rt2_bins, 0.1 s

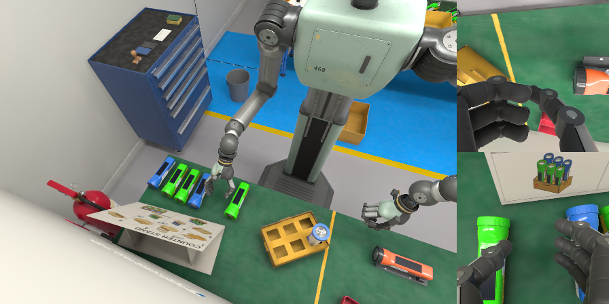R 494 -287 912, 57 -1 -82, 9 -99 7, 51, tips 0 -35 144, 23 34 146, 0 34 146, -23 34 146. L 381 302 946, 25 -21 -94, 12 98 -18, 0, tips 0 1 145, 23 -11 109, 0 -11 108, -23 -10 108. Base. Camera 808 4 1872, -45 -30 -84, -45 89 -8

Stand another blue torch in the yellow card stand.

0 131 110 126 130 140 128 150 128 128 128 128 128 128 128 128 128 128 128 128 128 128 128 128 128 128 254 128 128 128 128 128 128 128 128 128 128 128 128 128 128 128
